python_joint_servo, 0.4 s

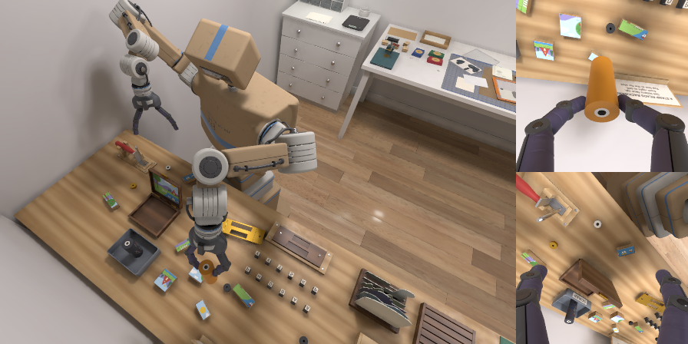R joints 154 28 -105 120 -62 45 44, 309 -141 244, 11 17 -98, -85 53 0, 126, tips 0 -74 146, 0 74 147. L joints 152 32 -136 79 -82 30 60, 478 415 272, 30 16 -94, -45 89 0, 31, tips 0 24 145, 0 -24 146. Torso joints 383. Base. Camera 516 619 945, -42 -41 -81, -73 69 3
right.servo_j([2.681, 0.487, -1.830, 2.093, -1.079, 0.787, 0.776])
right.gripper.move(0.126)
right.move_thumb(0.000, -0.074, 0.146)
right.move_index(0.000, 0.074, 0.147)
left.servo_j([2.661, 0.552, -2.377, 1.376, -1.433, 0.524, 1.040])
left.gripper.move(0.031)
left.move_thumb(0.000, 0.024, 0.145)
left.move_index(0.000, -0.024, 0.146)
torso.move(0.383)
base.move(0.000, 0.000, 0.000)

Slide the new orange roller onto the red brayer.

right.servo_j([2.680, 0.485, -1.832, 2.090, -1.080, 0.787, 0.772])
left.servo_j([2.660, 0.552, -2.376, 1.374, -1.431, 0.524, 1.040])
left.gripper.move(0.016)
left.move_thumb(0.000, 0.010, 0.140)
left.move_index(0.000, -0.003, 0.139)
base.move(0.000, -0.006, -0.044)
